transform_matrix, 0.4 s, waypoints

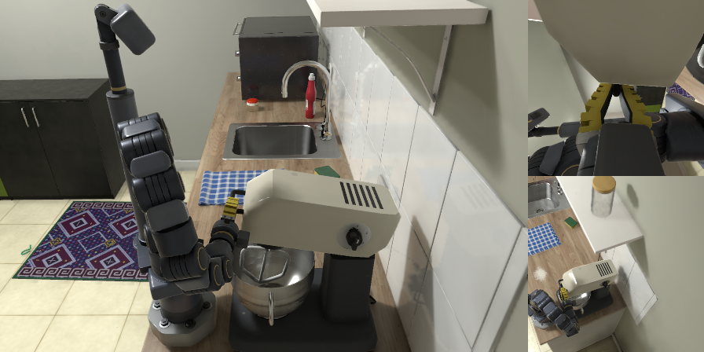R 127 -60 344, 41 91 -2, -20 6 -98, 5. Camera -9 -699 819, 26 81 -52, 95 -32 -2
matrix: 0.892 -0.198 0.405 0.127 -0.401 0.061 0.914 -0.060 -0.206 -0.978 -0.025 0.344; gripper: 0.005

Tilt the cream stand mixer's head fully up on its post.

matrix: 0.760 -0.414 0.502 0.166 -0.486 0.152 0.861 -0.074 -0.433 -0.898 -0.085 0.413; gripper: 0.000
